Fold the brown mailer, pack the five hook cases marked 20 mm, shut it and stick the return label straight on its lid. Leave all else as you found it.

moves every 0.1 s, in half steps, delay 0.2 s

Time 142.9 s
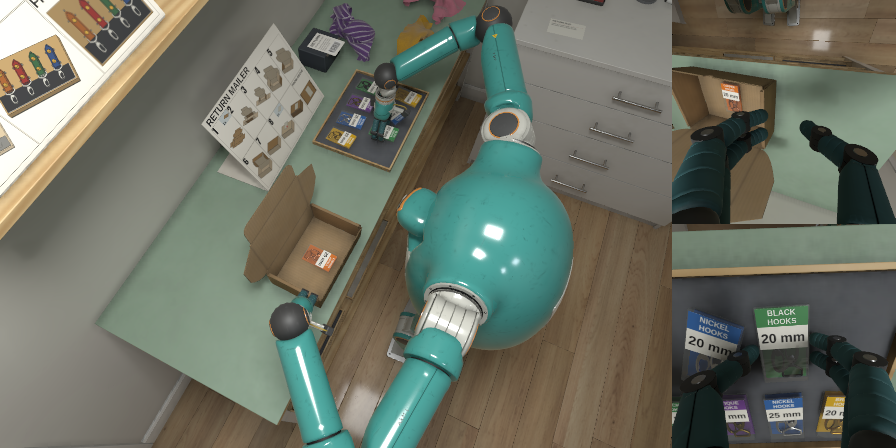C564 R527788480500600500457500410054t500464646i512535647m488537647e594700489 L469753315497595530457526413034t500526646i512475647m488475647e501707230

R500472500t500519495i500486497m500487497
R500488500t500513497i500490498m500491498
hold
hold
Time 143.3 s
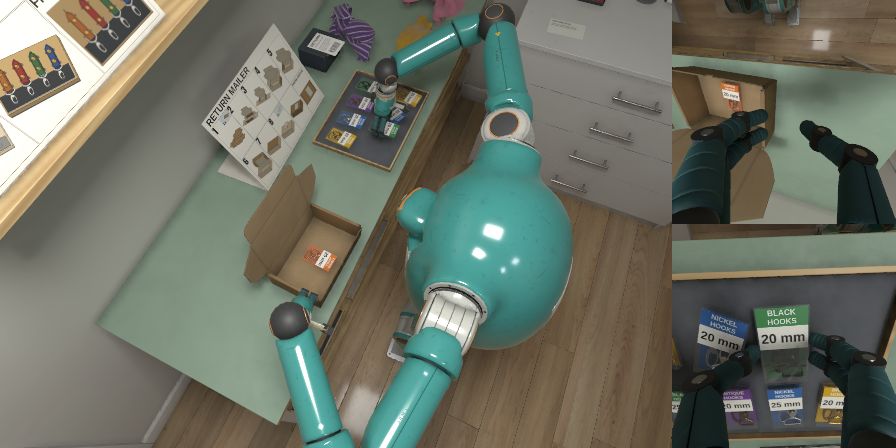C564 R527784480500600500457500410051t500466645i512534647m488534646e596699489 L469753316497595530457526413034t500526646i512475647m488475647e501707230

R491460481
R482424458
R477416444
R477430438
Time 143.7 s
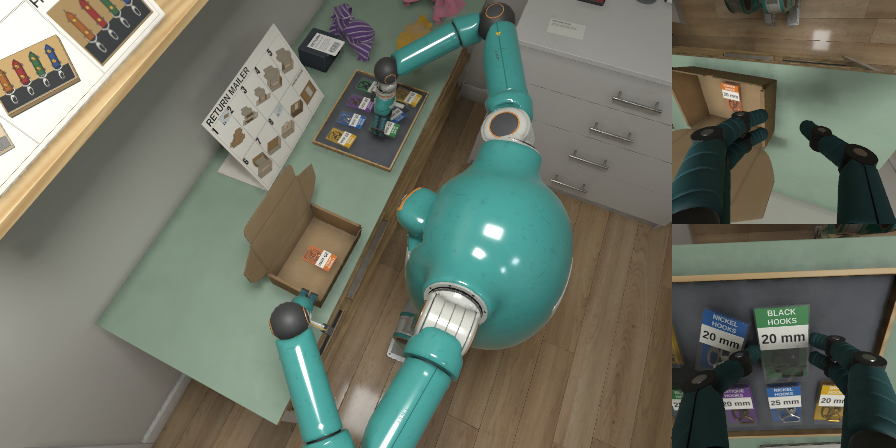C564 R526781478500600500456500410051t500466645i512534647m488535646e595698489 L469753316497595530457526413034t500526646i512475647m488475647e501707230

R477454432501502498500
R476476425e451496497
R477488415500502500500e443498495
R477490407498502499500e438500492
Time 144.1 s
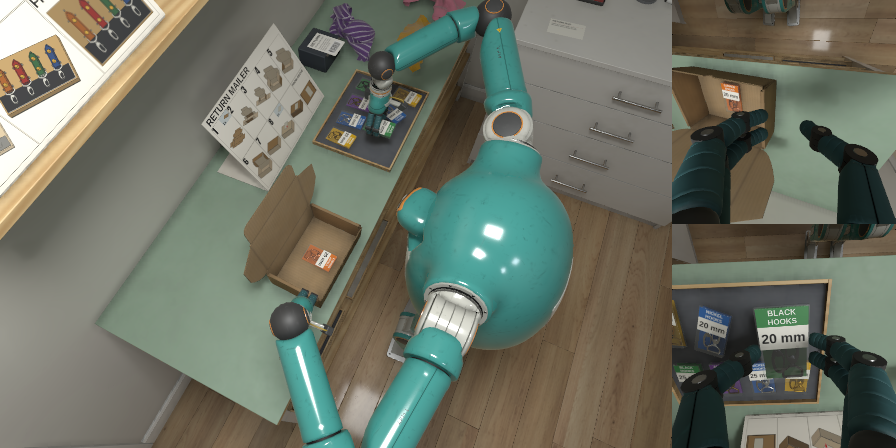C564 R521765463500600501456501410051t500466645i512534647m488535646e587694488 L469753316497595530457526413034t500526646i512475647m488475647e501707230

R478490403498502499500
R476492401500502500500
R477496399
R475494398500502500500
